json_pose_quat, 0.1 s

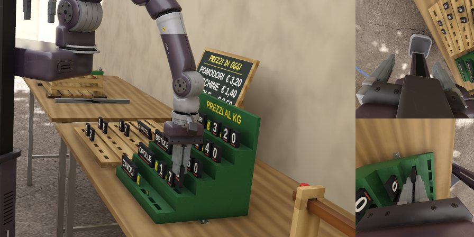R -39 -582 133, 1 0 -100, -70 71 0, 9. L 316 145 455, 0 0 -100, 0 -100 0, 94. Base. Camera -1201 -1001 545, 91 34 -22, 37 -92 9
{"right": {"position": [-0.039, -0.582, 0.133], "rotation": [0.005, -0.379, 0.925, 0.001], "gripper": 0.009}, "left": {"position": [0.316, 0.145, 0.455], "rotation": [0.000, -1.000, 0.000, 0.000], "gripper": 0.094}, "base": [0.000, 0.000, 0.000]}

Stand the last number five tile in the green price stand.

{"right": {"position": [-0.040, -0.581, 0.124], "rotation": [0.000, -0.379, 0.925, -0.001], "gripper": 0.000}, "left": {"position": [0.316, 0.146, 0.455], "rotation": [0.000, -1.000, 0.000, 0.001]}}
